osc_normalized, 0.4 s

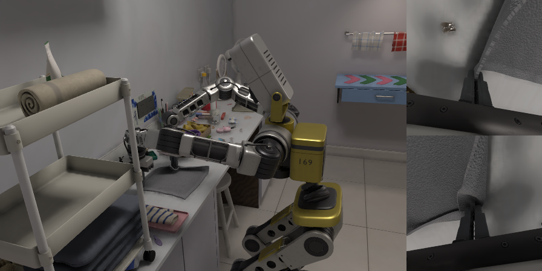R 507 -45 794, 0 0 -100, 100 -1 0, 4. L 560 160 794, 0 0 -100, -100 2 0, 3. Base. Camera -159 1219 1492, 35 -86 -37, -93 -36 -6

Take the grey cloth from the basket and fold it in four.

[0.006, -0.065, 0.012, 0.001, -0.005, -0.001, 0.08, 0.000, 0.000, 0.000, 0.000, 0.000, 0.000, 1.00, 0.000, 0.000, 0.000]
